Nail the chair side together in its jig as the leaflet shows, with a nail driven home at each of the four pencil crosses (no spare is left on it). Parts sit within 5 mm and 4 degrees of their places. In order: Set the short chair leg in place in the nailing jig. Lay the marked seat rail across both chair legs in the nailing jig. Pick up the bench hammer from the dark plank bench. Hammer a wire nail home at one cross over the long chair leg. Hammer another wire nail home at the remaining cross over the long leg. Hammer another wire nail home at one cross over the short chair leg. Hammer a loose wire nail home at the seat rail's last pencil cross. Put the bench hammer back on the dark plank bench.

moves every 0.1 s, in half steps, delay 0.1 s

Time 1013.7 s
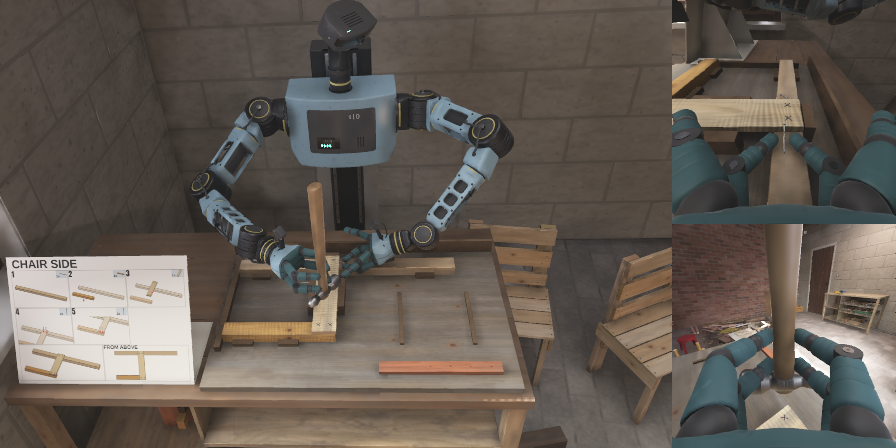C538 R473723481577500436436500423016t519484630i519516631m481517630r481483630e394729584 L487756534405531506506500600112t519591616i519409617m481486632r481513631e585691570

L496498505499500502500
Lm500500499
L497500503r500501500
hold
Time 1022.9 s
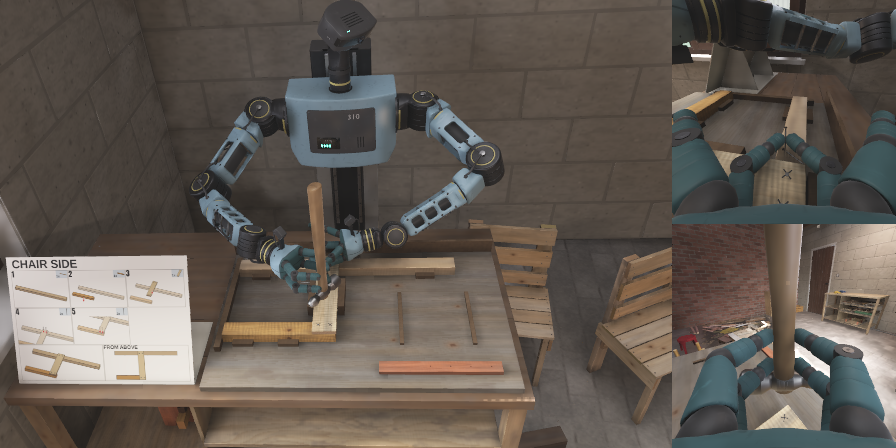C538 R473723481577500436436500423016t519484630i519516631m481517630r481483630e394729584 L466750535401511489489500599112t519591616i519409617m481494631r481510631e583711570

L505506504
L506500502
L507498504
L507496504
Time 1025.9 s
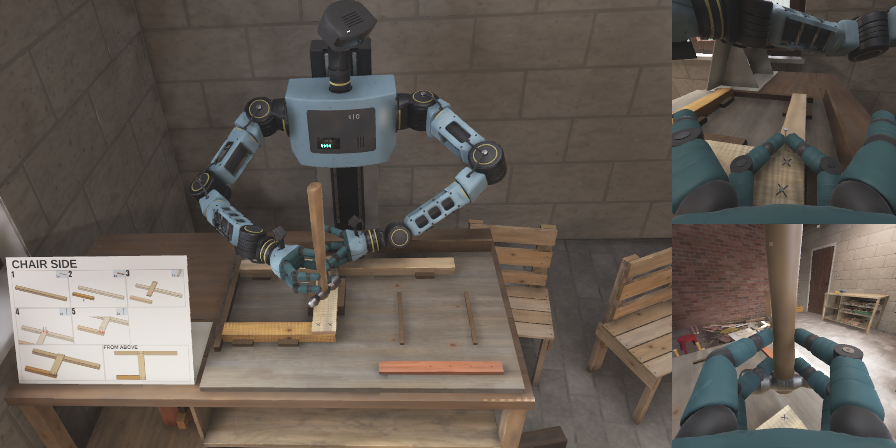C538 R473723481577500436436500423016t519484630i519516631m481517630r481483630e394729584 L468751536401511489489500599112t519591616i519409617m481494631r481510631e585711571

L497490503
L499486502
L500482503
L506480500
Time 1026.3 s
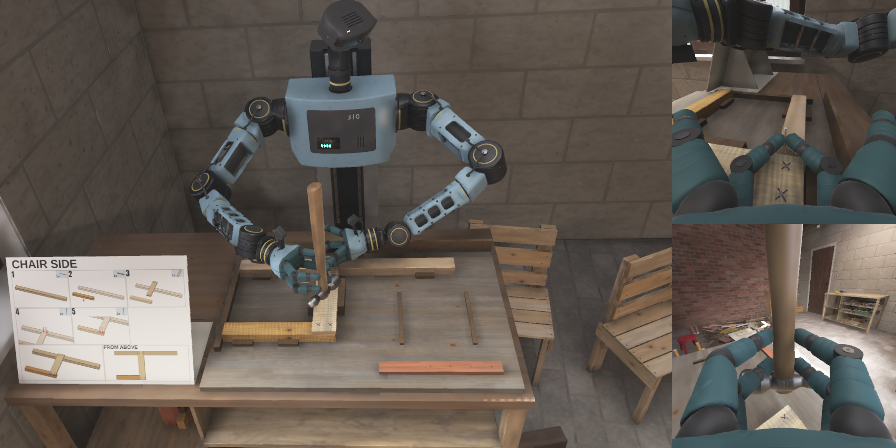C538 R473723481577500436436500423016t519484630i519516631m481517630r481483630e394729584 L468750536401511489489500599112t519591616i519409617m481494631r481510631e585710571

L510480498
L511482496500498500500
L510486498
hold
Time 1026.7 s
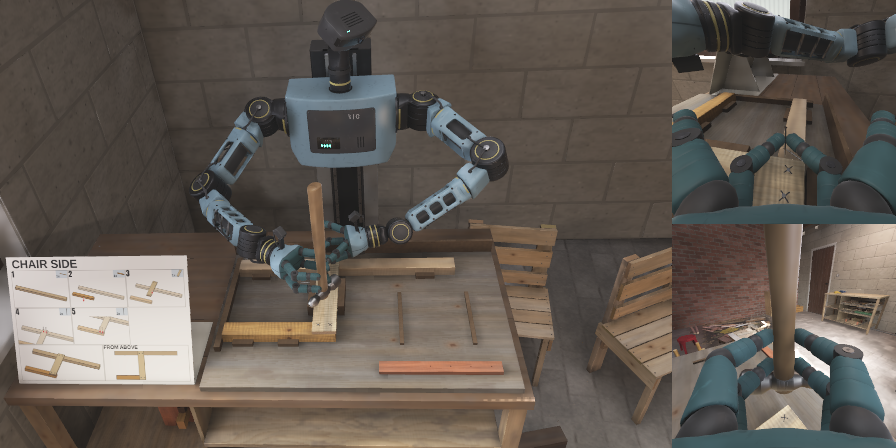C538 R473723481577500436436500423016t519484630i519516631m481517630r481483630e394729584 L469746535401511488488500599112t519591616i519409617m481494631r481510631e586707571

L504496501
hold
hold
hold
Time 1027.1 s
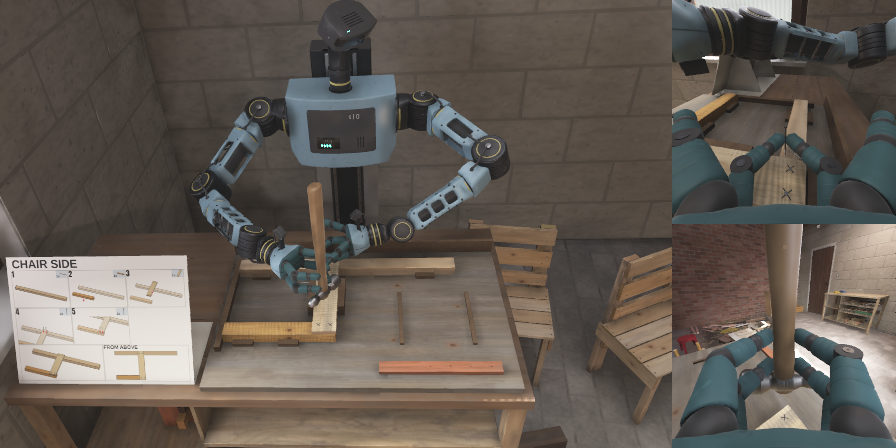C538 R473723481577500436436500423016t519484630i519516631m481517630r481483630e394729584 L470746534401511488488500599112t519591616i519409617m481494631r481510631e587707572

L495502503
L488508505
L481512507500502500500
L478514507
L482514506
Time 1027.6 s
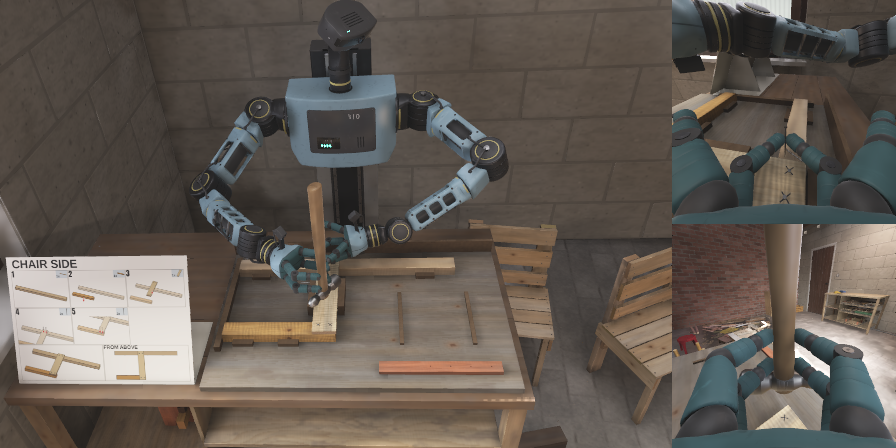C538 R473723481577500436436500423016t519484630i519516631m481517630r481483630e394729584 L468747535401511488488500599112t519591616i519409617m481494631r481510631e584709570

L489514507
L496514505
L500512503
L502512504
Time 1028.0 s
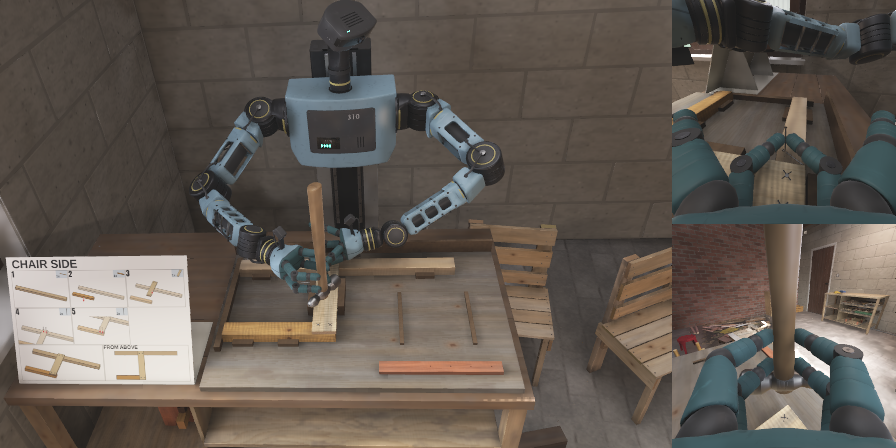C538 R473723481577500436436500423016t519484630i519516631m481517630r481483630e394729584 L466750535401511489488500599112t519591616i519409617m481494631r481510631e583711570

L503510503
L505506504
L506500502
L507498504
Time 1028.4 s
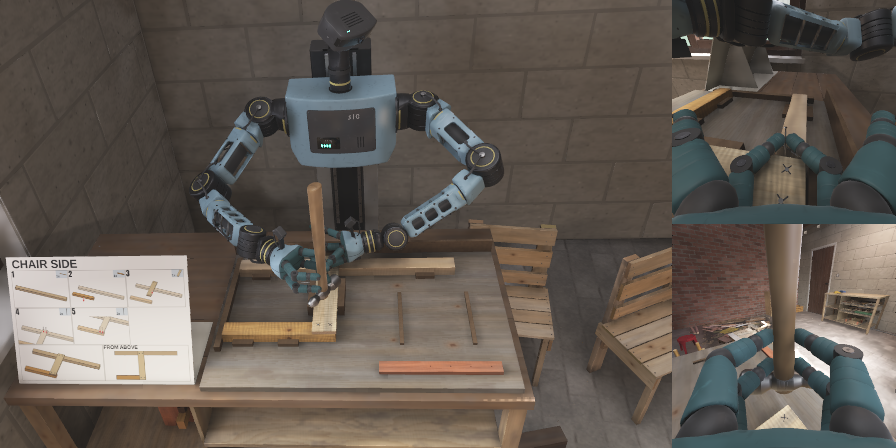C538 R473723481577500436436500423016t519484630i519516631m481517630r481483630e394729584 L466752535401511489489500599112t519591616i519409617m481494631r481510631e583712570

L507496504
L507496504
L506494502
L506496502
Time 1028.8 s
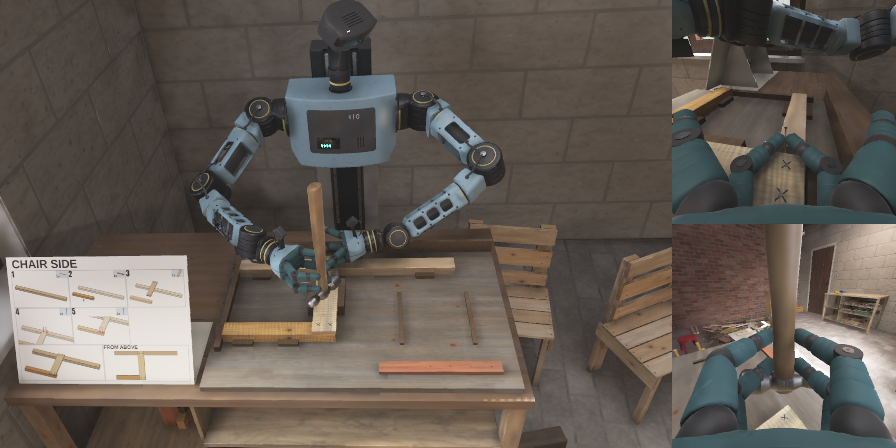C538 R473723481577500436436500423016t519484630i519516631m481517630r481483630e394729584 L467752536401511489488500599112t519591616i519409617m481494631r481510631e584711571

L506496502
L506496505
L506496505
L505498504
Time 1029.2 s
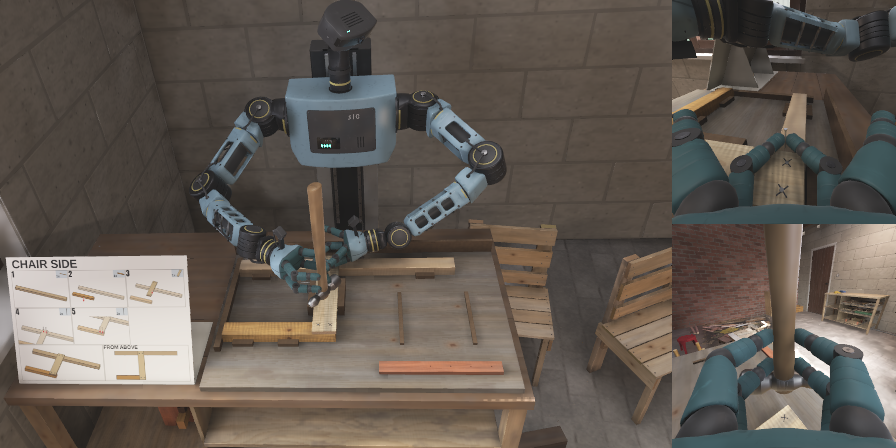C538 R473723481577500436436500423016t519484630i519516631m481517630r481483630e394729584 L468751536401511489488500599112t519591616i519409617m481494631r481510631e585711571

L506498502
hold
L505498504
hold
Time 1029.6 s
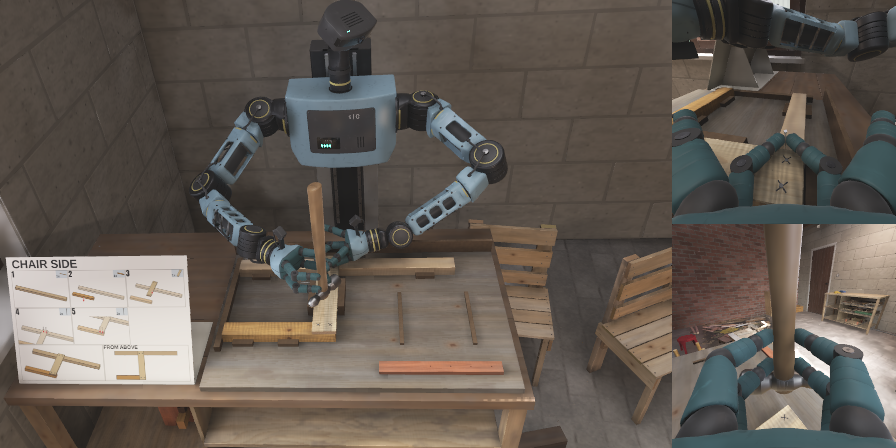C538 R473723481577500436436500423016t519484630i519516631m481517630r481483630e394729584 L469751536401511489488500599112t519591616i519409617m481494631r481510631e585710571

hold
hold
hold
L499498502
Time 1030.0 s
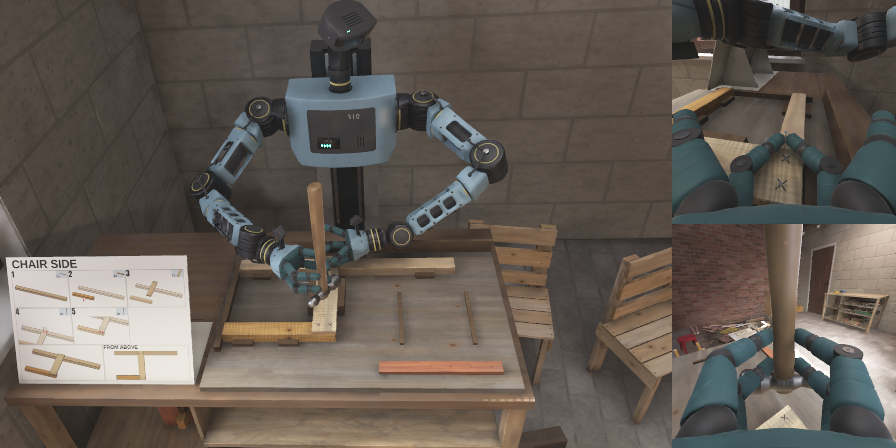C538 R473723481577500436436500423016t519484630i519516631m481517630r481483630e394729584 L469751536401511489488500599112t519591616i519409617m481494631r481510631e586710571

L496498502
hold
L493496502
L493492502
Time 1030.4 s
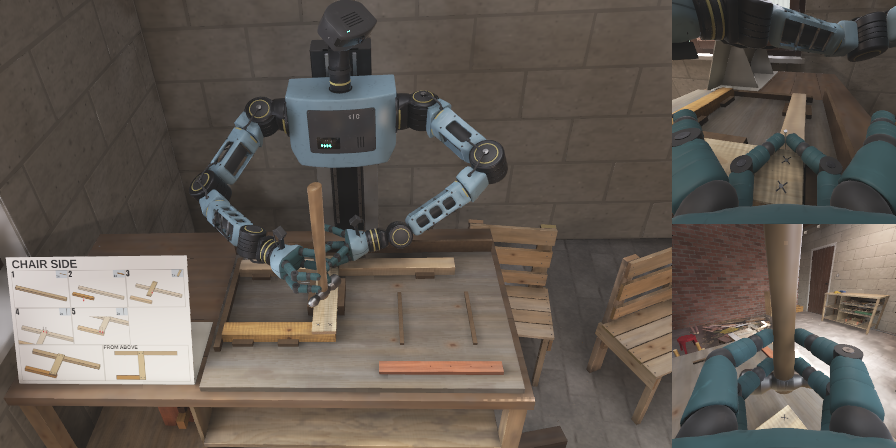C538 R473723481577500436436500423016t519484630i519516631m481517630r481483630e394729584 L469751536401511489489500599112t519591616i519409617m481494631r481510631e585710571

L496486502
L499482502
L504480501
L508480499
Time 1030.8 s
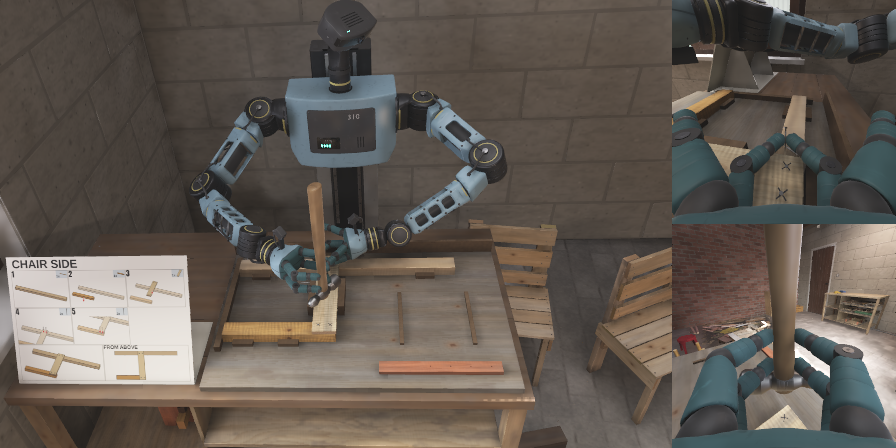C538 R473723481577500436436500423016t519484630i519516631m481517630r481483630e394729584 L468749536401511489489500599112t519591616i519409617m481494631r481510631e585709571

L510482498500498500500
L511486496
hold
hold
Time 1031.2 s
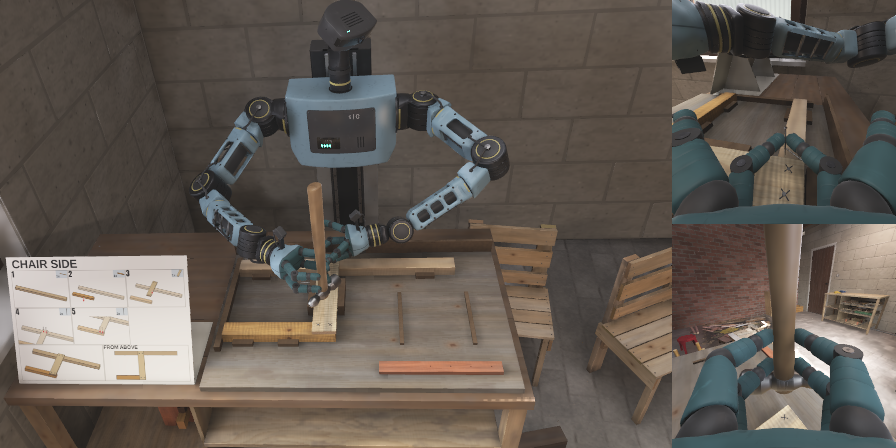C538 R473723481577500436436500423016t519484630i519516631m481517630r481483630e394729584 L470746535401511488488500599112t519591616i519409617m481494631r481510631e587707571

L500498503
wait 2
L495502503
L488506505
L481512507499502502500
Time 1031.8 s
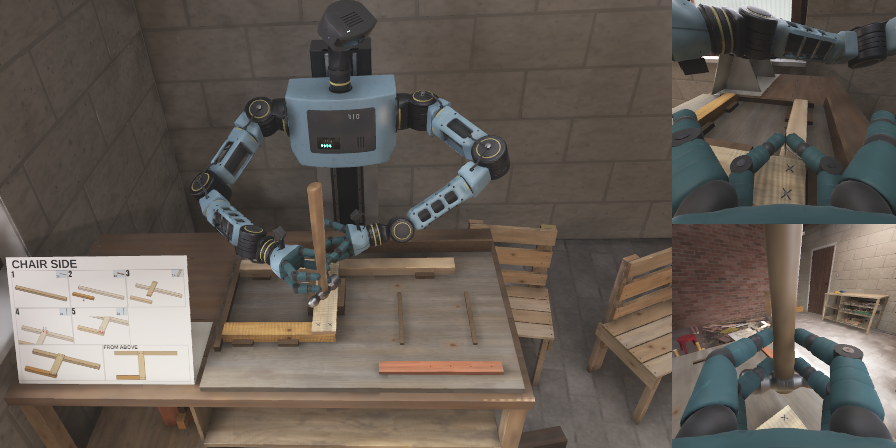C538 R473723481577500436436500423016t519484630i519516631m481517630r481483630e394729584 L469746535401511488488500599112t519591616i519409617m481494631r481510631e587707572

L478514507
L482514506
L488514505
L497512503
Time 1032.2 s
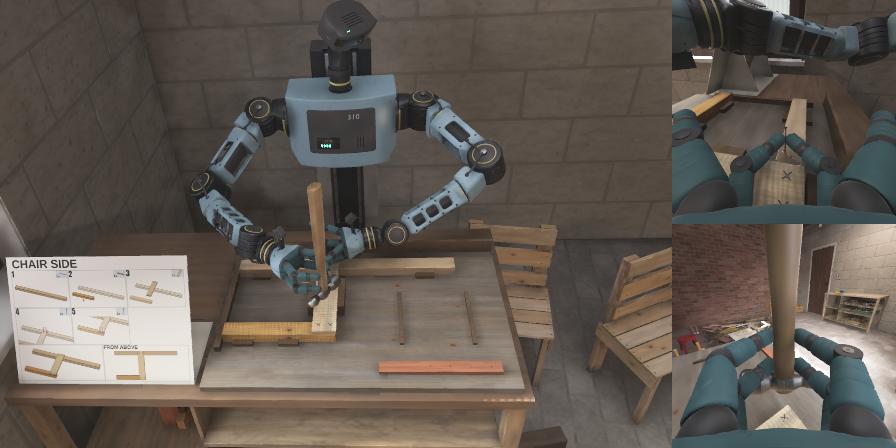C538 R473723481577500436436500423016t519484630i519516631m481517630r481483630e394729584 L466749535401510489489500599112t519591616i519409617m481494631r481510631e583710570

L500512503
L502510504
L502510504
L505506504
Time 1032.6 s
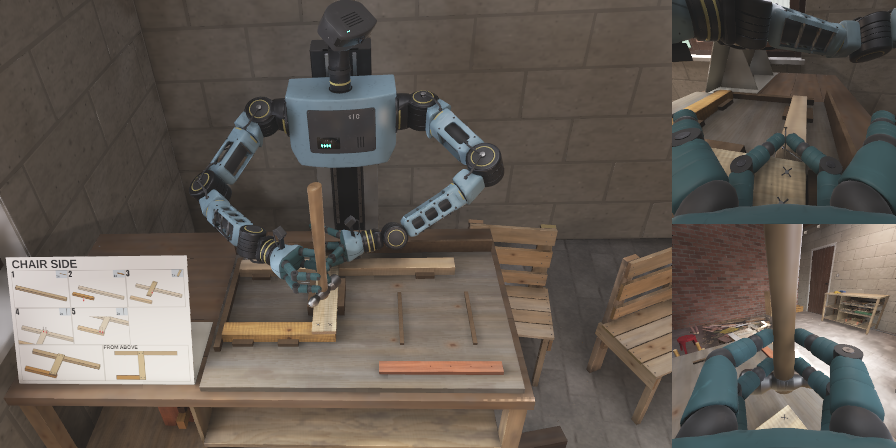C538 R473723481577500436436500423016t519484630i519516631m481517630r481483630e394729584 L466751535401510489489500599112t519591616i519409617m481494631r481510631e583712570

L507502504500502497500
L509496502
L507494504501500496500
L507494504
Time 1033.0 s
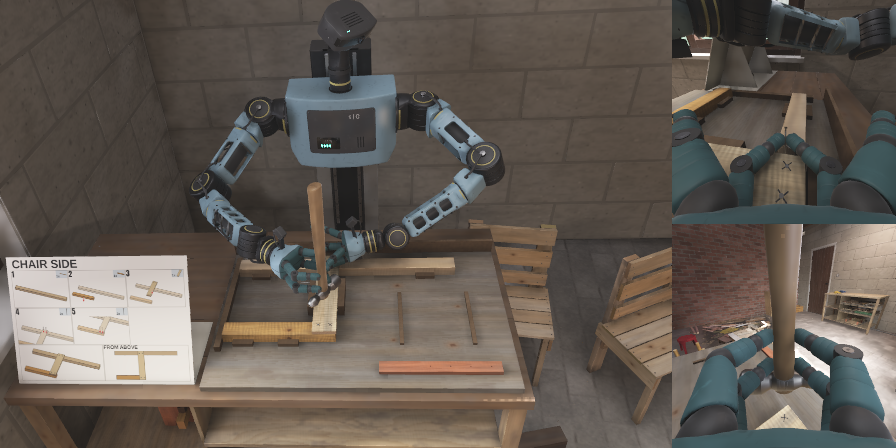C538 R473723481577500436436500423016t519484630i519516631m481517630r481483630e394729584 L467752535401511489489500599112t519591616i519409617m481494631r481510631e583711570

L507496504500500497500
L509496502500500497500
L507498504500500497500
L507498504500500497500
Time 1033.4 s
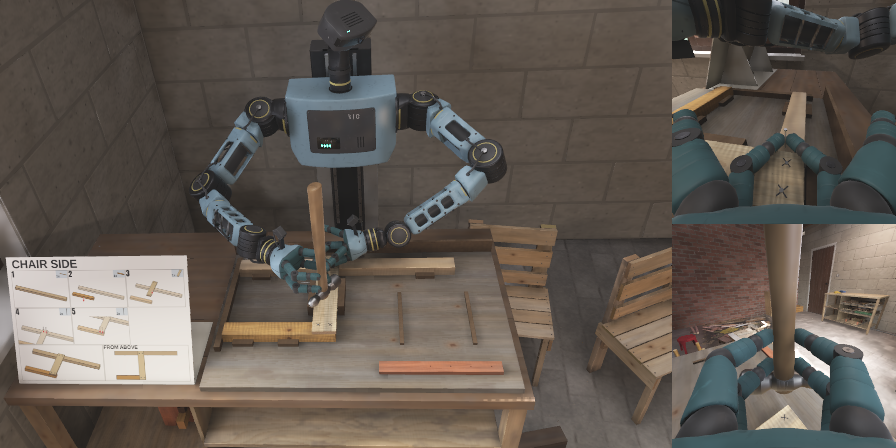C538 R473723481577500436436500423016t519484630i519516631m481517630r481483630e394729584 L468751536402514489489500599112t519591616i519409617m481494631r481510631e585709571

L506500502501500496500
L506498502
L505500504501500496500
L505500504
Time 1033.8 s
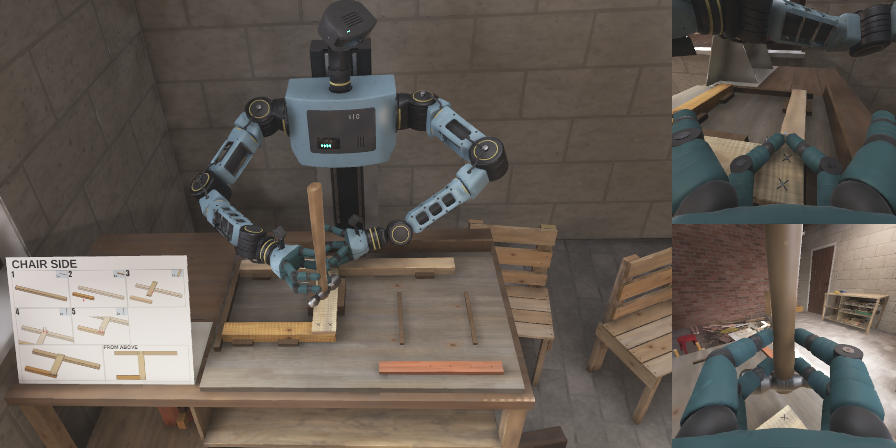C538 R473723481577500436436500423016t519484630i519516631m481517630r481483630e394729584 L469751536402516489489500599112t519591616i519409617m481494631r481510631e585707571

L505500504498500496500
hold
hold
L500498503
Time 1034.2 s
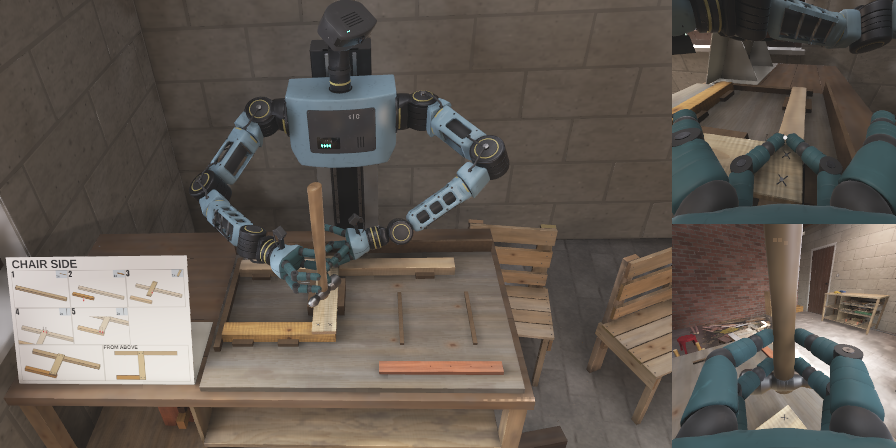C538 R473723481577500436436500423016t519484630i519516631m481517630r481483630e394729584 L470751536402517489489500599112t519591616i519409617m481494631r481510631e586706571

hold
hold
L499498502502500501500
hold
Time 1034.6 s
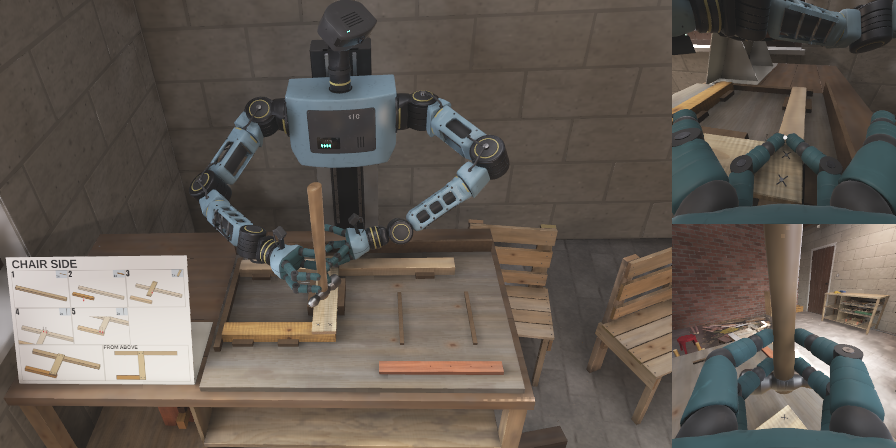C538 R473723481577500436436500423016t519484630i519516631m481517630r481483630e394729584 L470751536402517489489500599112t519591616i519409617m481494631r481510631e585706571

L496498502500500503500
L495498503499500504500
L495496503499500504500
L495498503499500504500
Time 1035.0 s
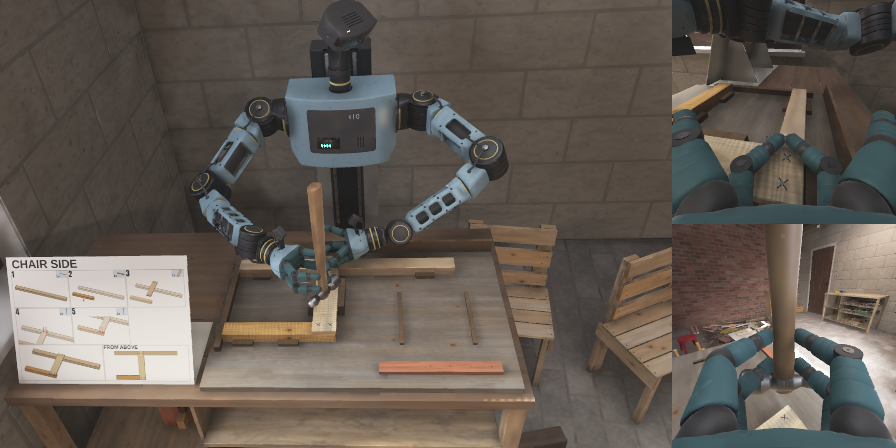C538 R473723481577500436436500423016t519484630i519516631m481517630r481483630e394729584 L469751536402516489489500599112t519591616i519409617m481494631r481510631e585707571

L493498502499500504500
L493498502499500504500
L493494502499500504500
Ri501463477m501464478r501538475 L495490503499500504500
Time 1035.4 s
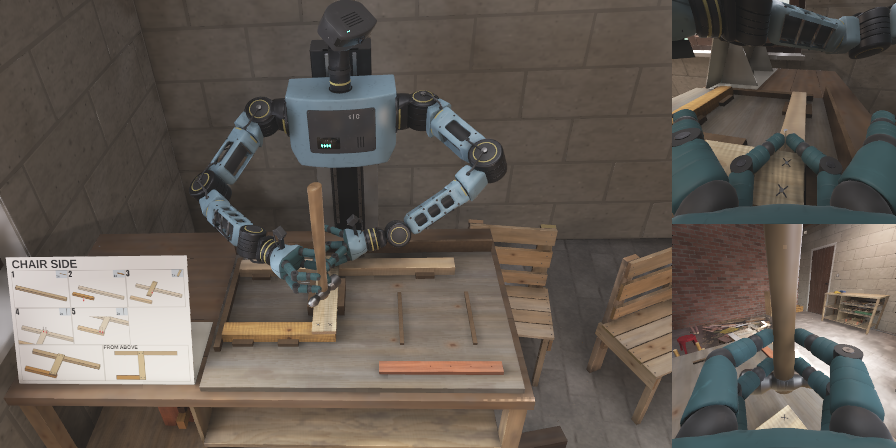C538 R473723481577500436436500423016t519484630i519516631m481517630r481483630e394729584 L468751536401513489489500599112t519591616i519409617m481494631r481510631e584709570

L497486503
L502482501500500503500
L507480498500498503500
L513480498
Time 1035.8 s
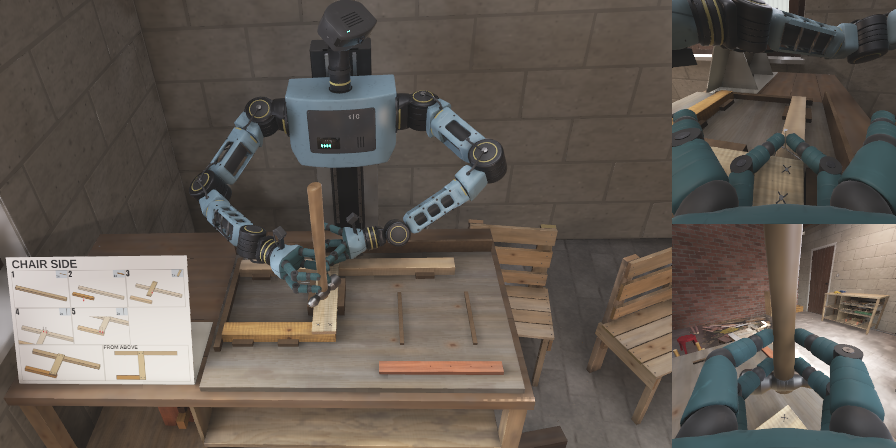C538 R473723481577500436436500423016t519484630i519516631m481517631r481483630e394729584 L468748535401511489489500599112t519591616i519409617m481494631r481510631e585709571

L513482498499498502500
L511486499
hold
L504496501
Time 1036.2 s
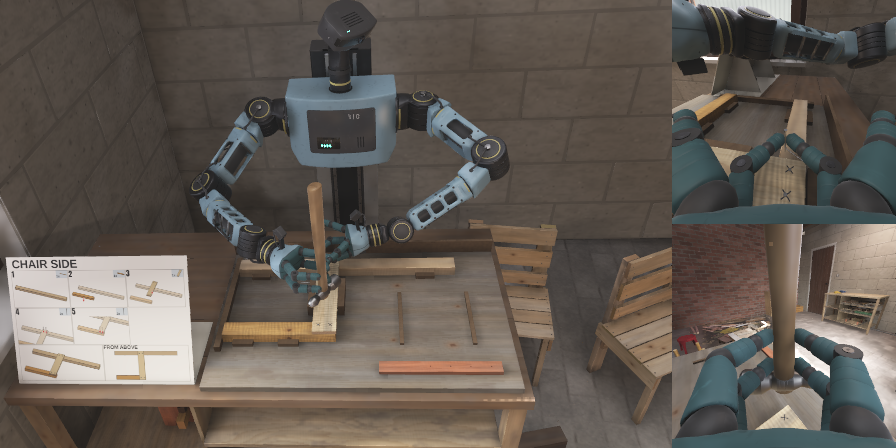C538 R473723481577500436436500423016t519484630i519516631m481517631r481483630e394729584 L470746535401510488488500599112t519591616i519409617m481494631r481510631e587707572

hold
hold
hold
L508498499500498500500
L519496493500496500500
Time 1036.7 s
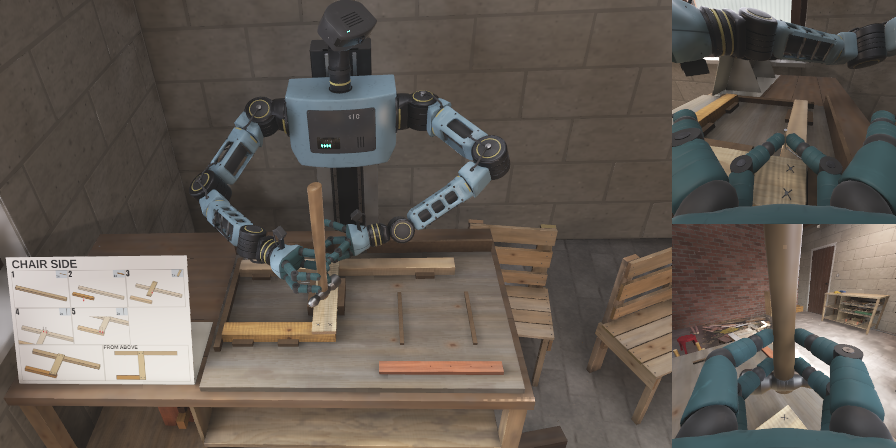C538 R473723481577500436436500423016t519484630i519516631m481517631r481483630e394729584 L470746534401510488488500599112t519591616i519409617m481494631r481510631e587707572

L537494484499494502500
L552492473500492503500
L557492454499490504500
L556494435499488504500
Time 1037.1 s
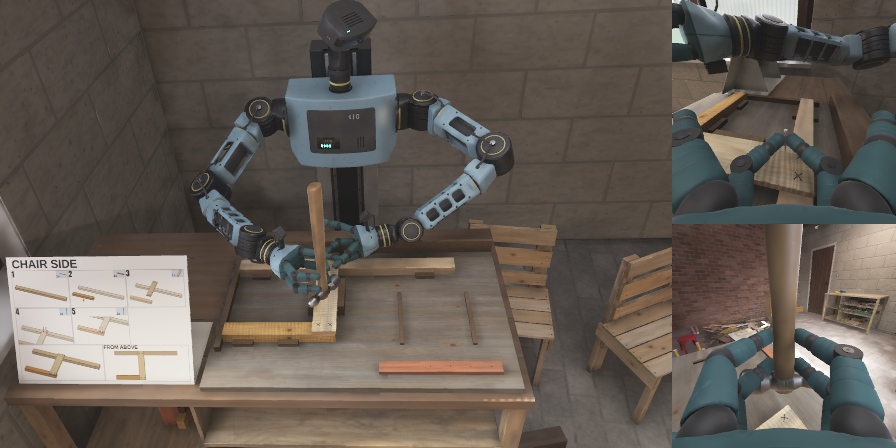C538 R473723481577500436436500423016t519484630i519516631m481517631r481483630e394729584 L477745531402509484484500599112t519591616i519409617m481494631r481510631e590706574

L550496417499488504500
L546498403500486503500
L543498395497486503500
L544498393497486503500
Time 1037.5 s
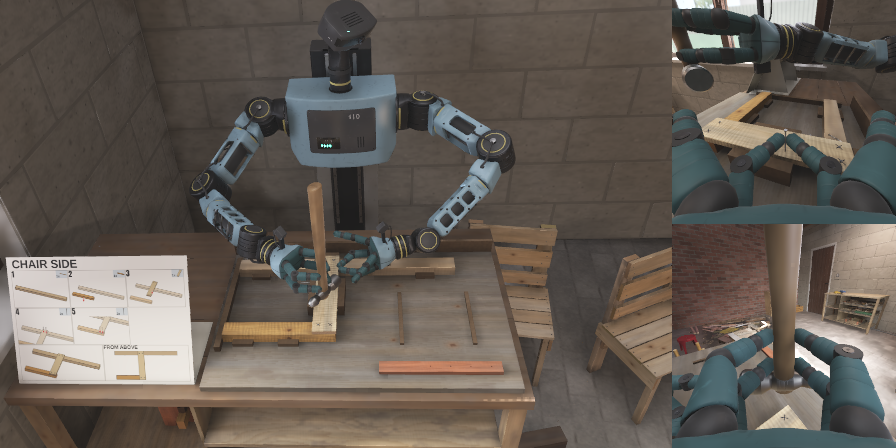C538 R473723481577500436436500423016t519484630i519516631m481517631r481483630e394729584 L487744512403507476476500597112t519591616i519409617m481494631r481510631e589704573

L544498393497486503500
L540498395499486504500
L524500405499486504500
L502502420498486506500
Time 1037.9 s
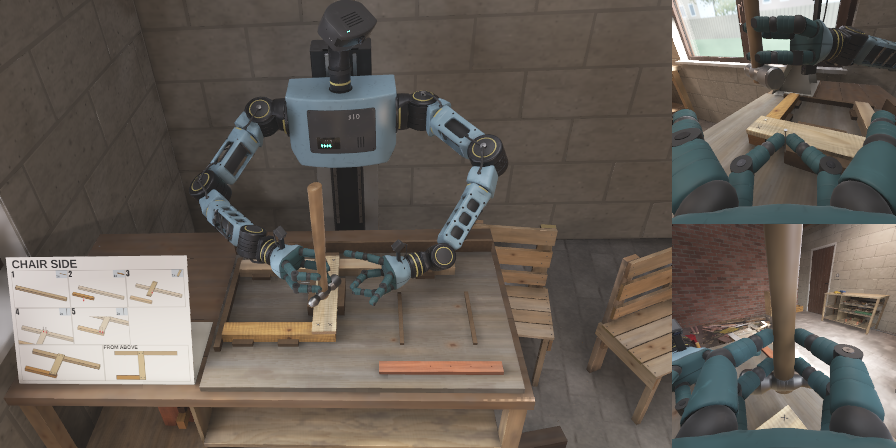C538 R473723481577500436436500423016t519484630i519516631m481517631r481483630e394729584 L494744495405505469469500595112t519591616i519409617m481494631r481510631e584705570

L471506441498488506500
L446508459498490506500
L433508471498492506500
L434508478498494506500
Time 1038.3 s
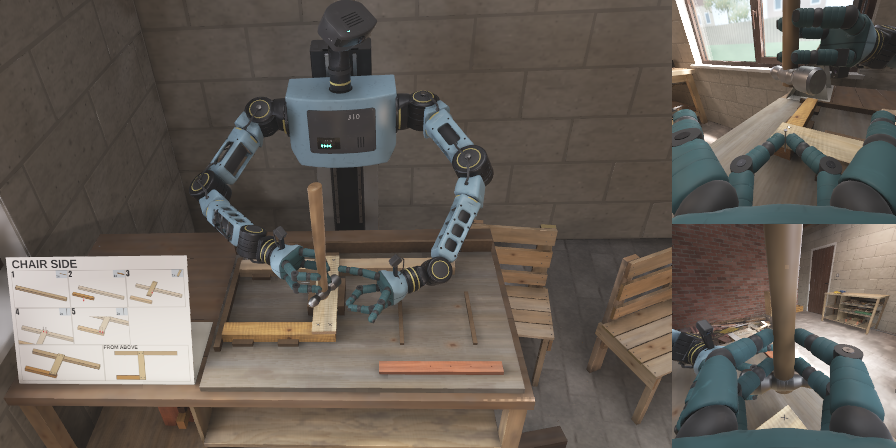C538 R473723481577500436436500423016t519484630i519516631m481517631r481483630e394729584 L489745484407501464464500593112t519591616i519409617m481494631r481510631e574710565

L443506483
L456506486
L470504492
L481502497
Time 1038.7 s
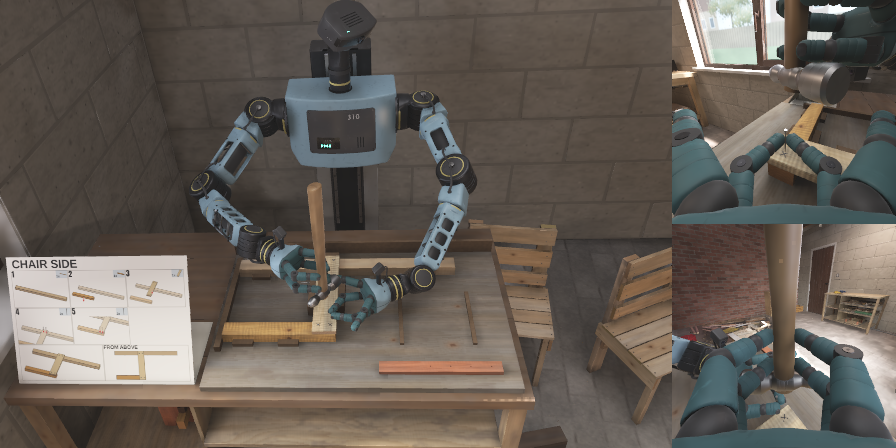C538 R473723481577500436436500423016t519484630i519516631m481517631r481483630e394729584 L479747480407498463463500593112t519591616i519409617m481494631r481510631e563714563

L492500501
L496498502
hold
hold
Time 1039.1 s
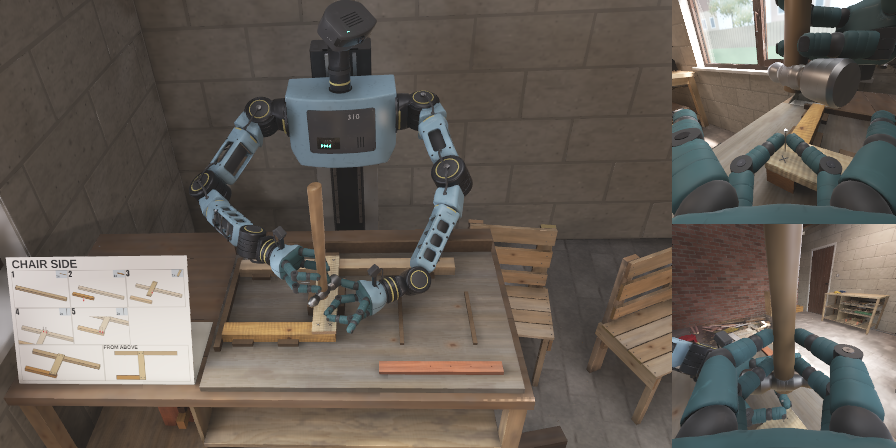C538 R473723481577500436436500423016t519484630i519516631m481517631r481483630e394729584 L477747479407499462462500593112t519591616i519409617m481494631r481510631e560715562

hold
hold
hold
L503496505
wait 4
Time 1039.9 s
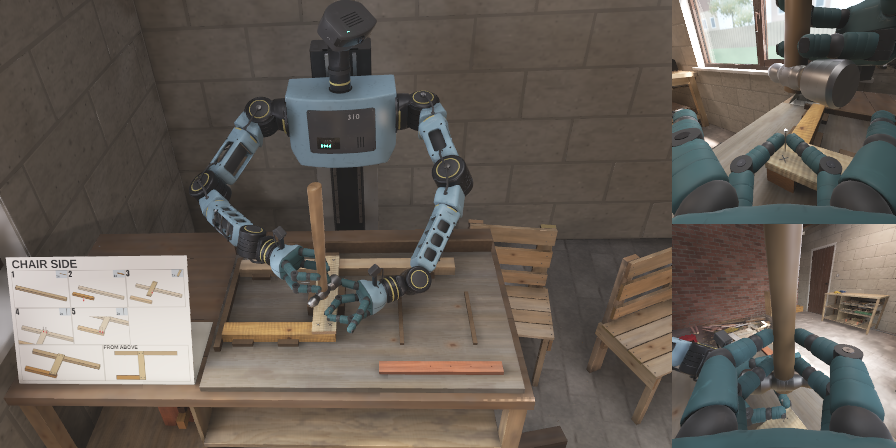C538 R473723481577500436436500423016t519484630i519516631m481517631r481483630e394729584 L478747480407499462462500593112t519591616i519409617m481494631r481510631e560715563

L500500503
L500504503500498500500
L500506503
L500508503
L500506503500498497500
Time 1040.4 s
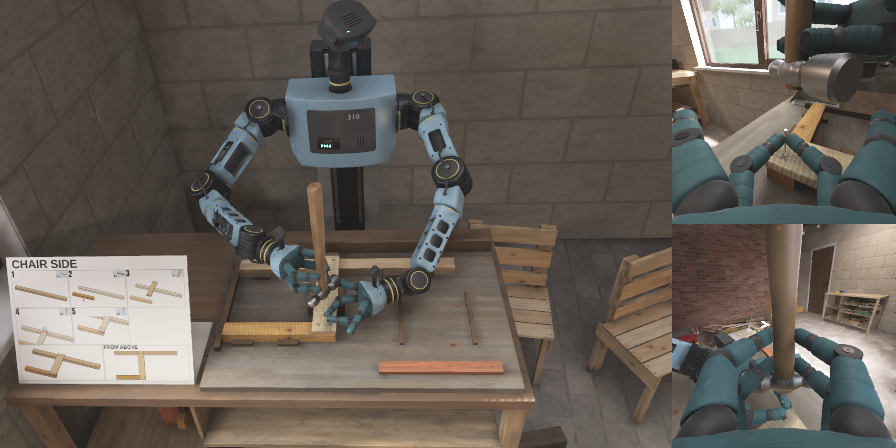C538 R473723481577500436436500423016t519484630i519516631m481517631r481483630e394729584 L477748479408499461461500592112t519591616i519409617m481494631r481510631e560715563

L502506504
L502502504500498500500
L502502504
hold
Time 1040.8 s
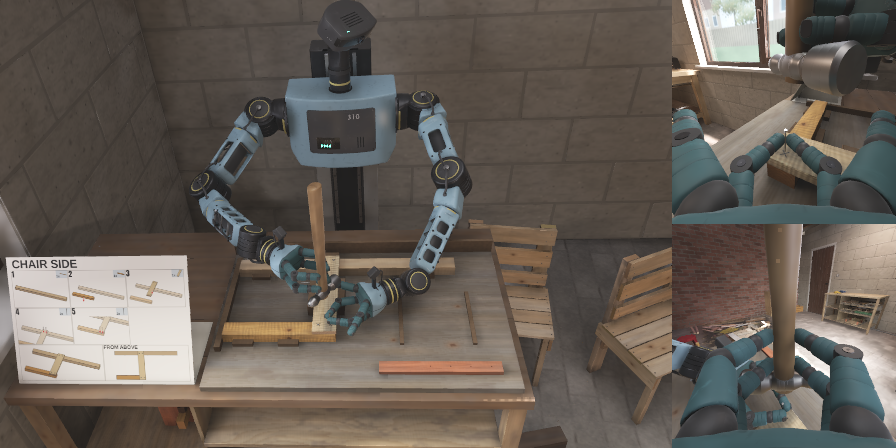C538 R473723481577500436436500423016t519484630i519516631m481517631r481483630e394729584 L477750479408499460460500592112t519591616i519409617m481494631r481510631e560716563

hold
hold
R503500503 L502500504
R506502500
R507506498
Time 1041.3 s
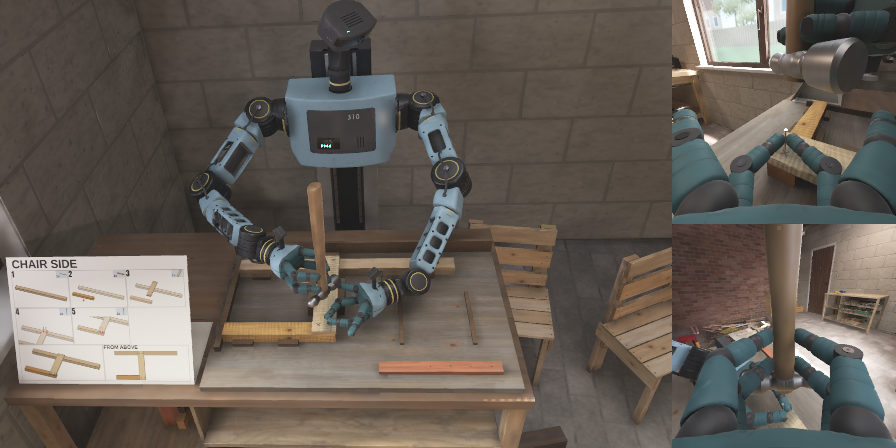C538 R473724481577500436436500423016t519484630i519516631m481517631r481483630e395729584 L477750479408499460460500592112t519591616i519409617m481494631r481510631e560716563

R508510497
R508512497497500500500 L500498503
R508510497
R508508497 L499498504
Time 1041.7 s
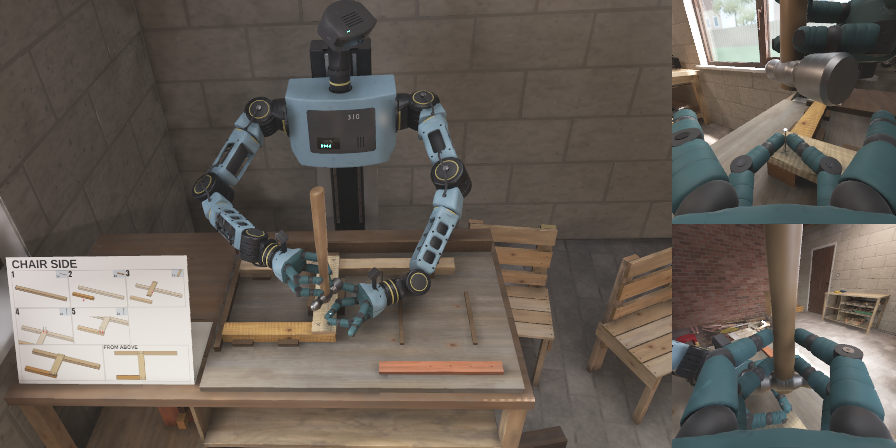C538 R475726480577500436436499423016t519484630i519516631m481517631r481483630e397731583 L478750479408499460460500592112t519591616i519409617m481494631r481510631e560716563

R508508499 L499498504
R506504500
hold
hold
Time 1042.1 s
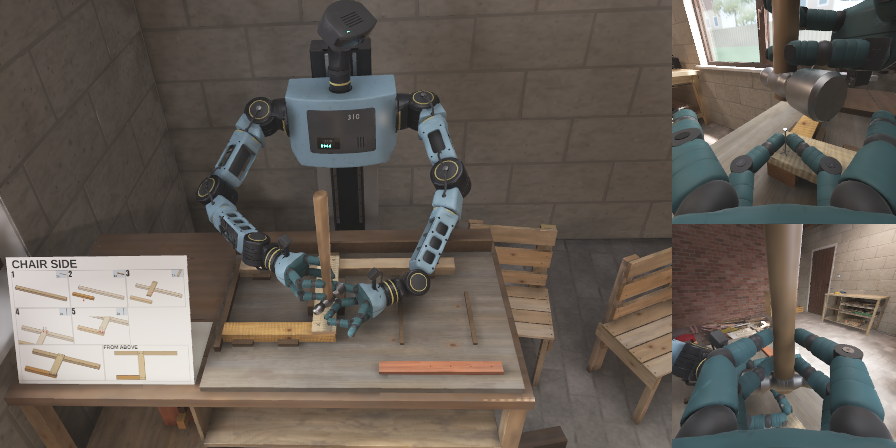C538 R476728479577499436436499423016t519484630i519516631m481517631r481483630e399732583 L477750479408499460460500592112t519591616i519409617m481494631r481510631e559716563

Lm500497500r500498501
Lm500495500r500496501
Lm500494499r500494501
L500496503501500498500m500497499r500497500
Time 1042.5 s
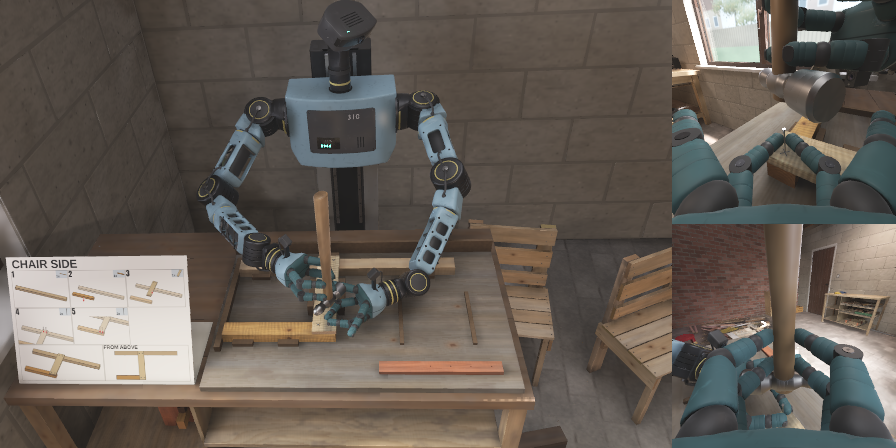C538 R476728479577499436436499423016t519484630i519516631m481517631r481483630e399732583 L477750479408499460460500592112t519591616i519409617m481492631r481509631e559717563

L499496504500500497500m500501500r500500499
L499496504500500497500m500503500r500502499
L499498504501500496500
Lm500502500
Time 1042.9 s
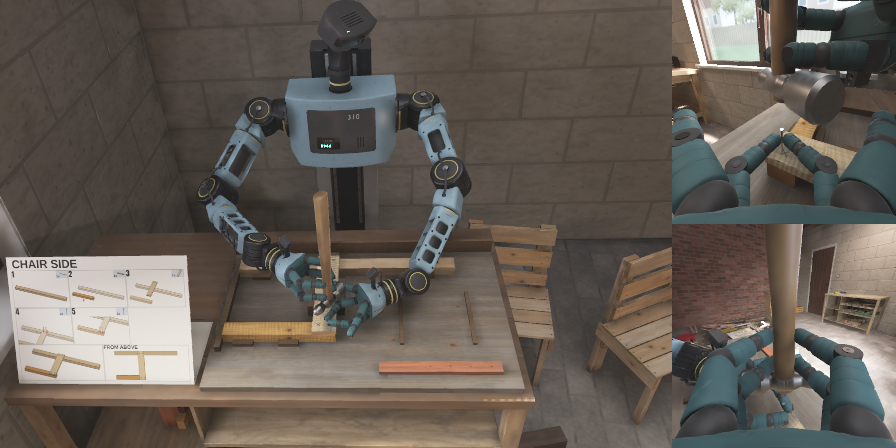C538 R476728479577499436436499423016t519484630i519516631m481517631r481483630e399732583 L477750479408500460460500592112t519591616i519409617m481490631r481507631e560716563

L499498502501500496500
hold
L500496503500500497500
L500496503501500498500
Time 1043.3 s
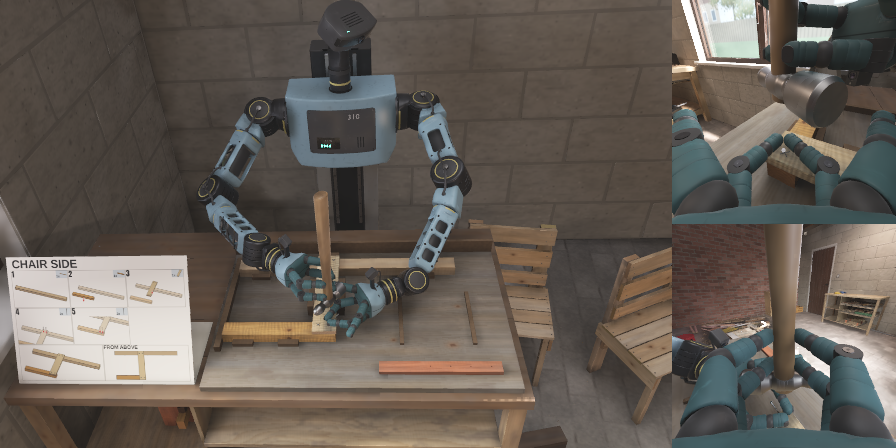C538 R476728479577499436436499423016t519484630i519516631m481517631r481483630e399732583 L477750479408503460460500592112t519591616i519409617m481492631r481508631e559715562

hold
hold
hold
L505496507
L512496510
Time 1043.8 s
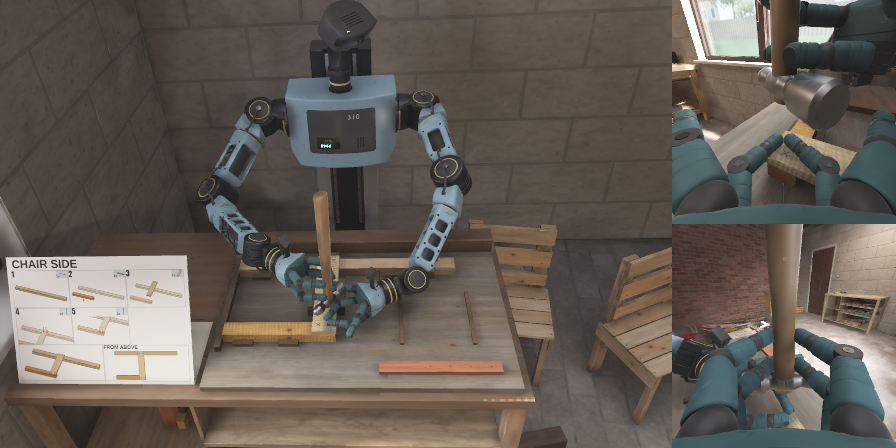C538 R476728479577499436436499423016t519484630i519516631m481517631r481483630e399732583 L477750479408504461461500592112t519591616i519409617m481492631r481508631e560714562

L525494514
L538492520
L553488527
L565484535
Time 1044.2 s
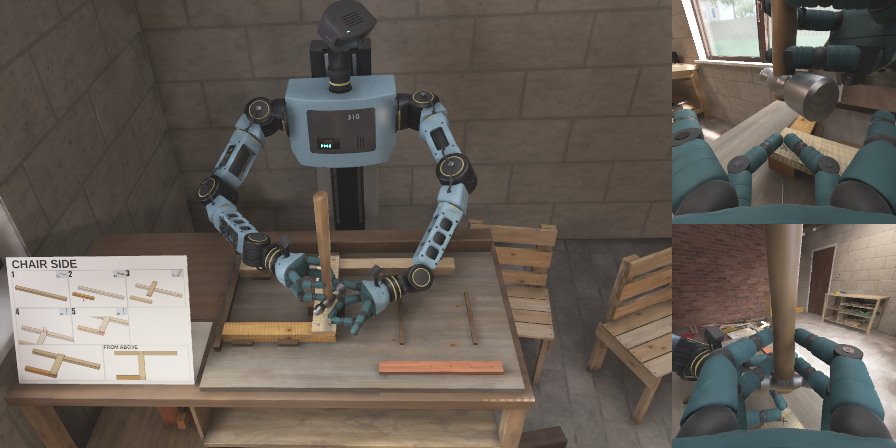C538 R476728479577499436436499423016t519484630i519516631m481517631r481483630e399732583 L481749481408504460460500592112t519591616i519409617m481492631r481508631e567712564

L568478550501504496500
L562474569502510489500
L544470590506516481500
Rt499525488i501463477m501464478r501538476 L527468610506522474500
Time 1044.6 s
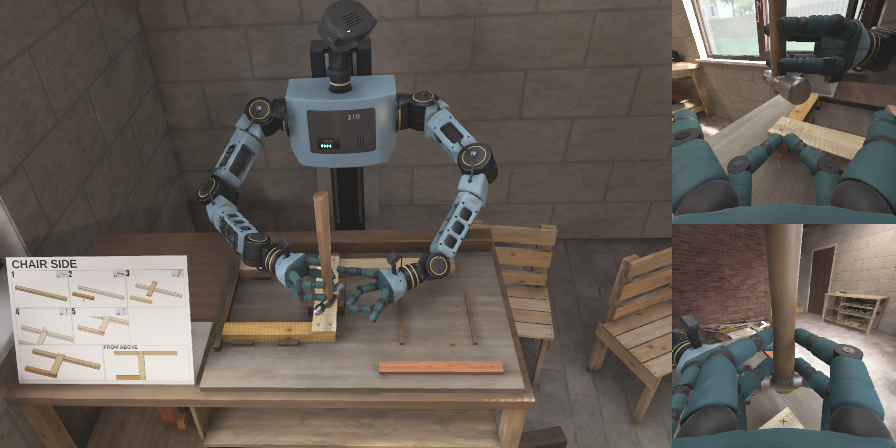C538 R476728479577499436436499423016t519484630i519516631m481517631r481483630e399732583 L492747488408506462462500592112t519591616i519409617m481492631r481508631e579708567

Ri501463477m501464478r501538476 L514466622508526470500
Ri501463477m501464478r501538476 L509466628509528468500
Ri501463476m501464478r501537475 L507468627509528468500
Ri501463476m501464478r501537475 L505470620509526468500
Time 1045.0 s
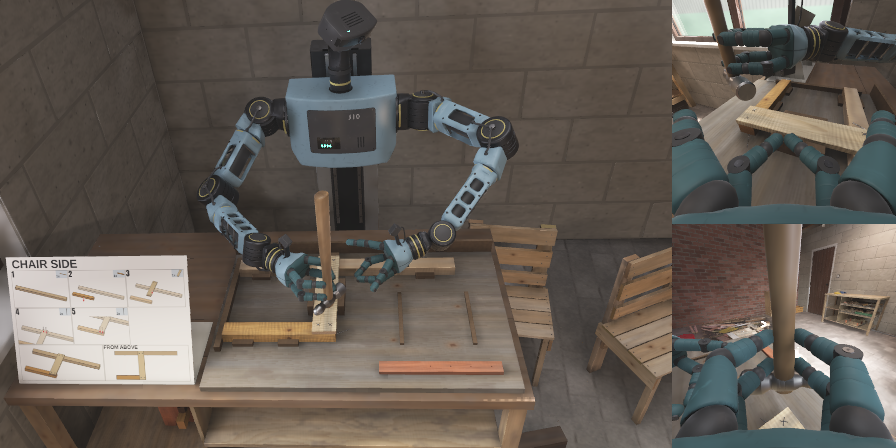C538 R476728479577499436436498423016t518484630i519516631m481517631r481483630e399732583 L495741508406523475474502597112t519591616i519409617m481492631r481508631e591692575

Ri501463477m501464479r501537476 L505476596506522474500
L502484568506516481500
Ri501463477m501464478r501537476 L502492538
Ri501463477m501463478r501537476 L501496517502506494500
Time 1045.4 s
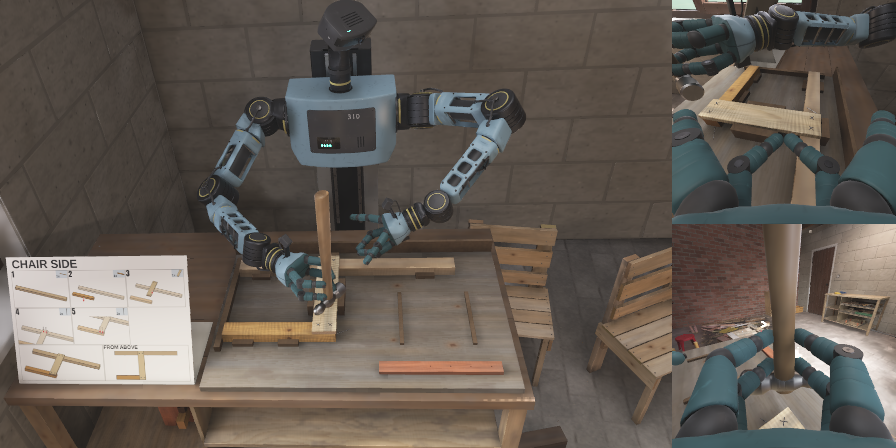C538 R476728479577499436436498423016t518484630i519516631m481517631r481483630e399732583 L496737527409539488487501599112t519591616i519409617m481492631r481508631e593677581

hold
L500498503
R499496504
hold
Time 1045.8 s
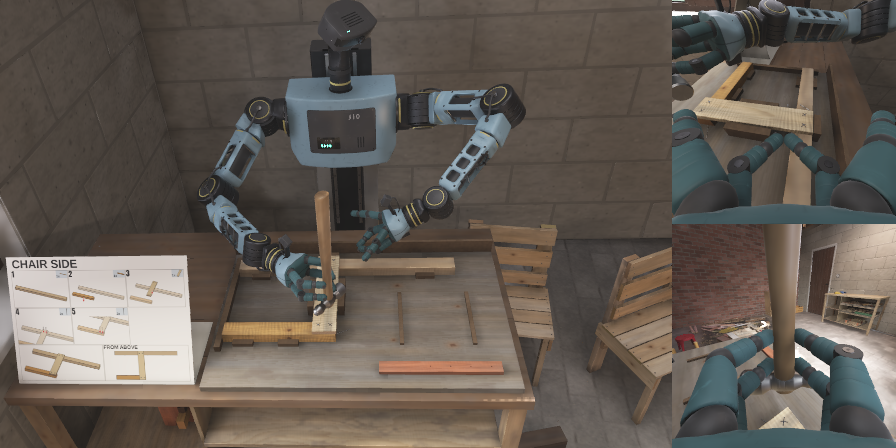C538 R476728479577499436436499423016t518484630i519516631m481517631r481483630e399732583 L496737528409541490489500599112t519591616i519409617m481492631r481508631e593676581

hold
L499498502
hold
L497498503
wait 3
L499498502
L495496496499496502500
